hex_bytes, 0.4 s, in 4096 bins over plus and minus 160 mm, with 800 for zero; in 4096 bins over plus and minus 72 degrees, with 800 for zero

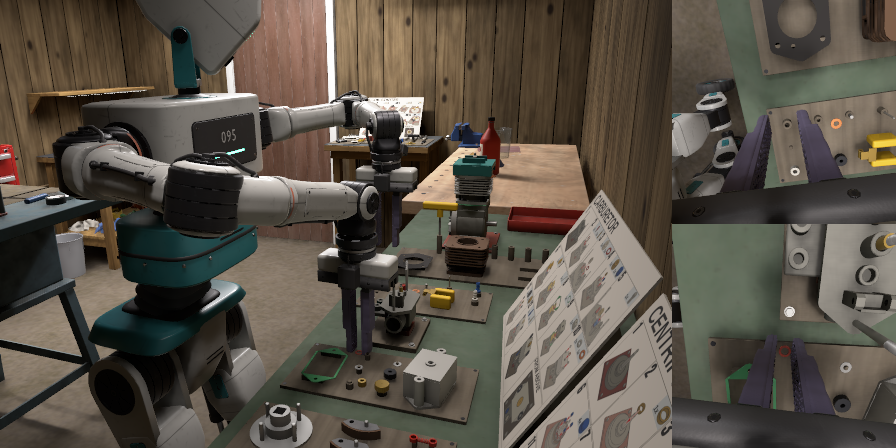R 27 468 853, 1 100 0, 90 -1 -44, 17. L 104 384 1180, 0 100 0, 93 0 -36, 30. Base. Camera 480, -1 28 96, 100 3 0

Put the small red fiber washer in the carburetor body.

80163A800800800800DC9800800800800800800C32800800800
